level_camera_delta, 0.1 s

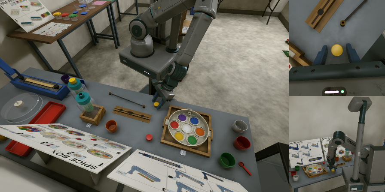R 46 603 436, -41 89 -18, -40 0 92, 48. Base. Camera 626, -3 77 63, 100 4 0

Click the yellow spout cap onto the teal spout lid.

R499504499500500500499 B500500500
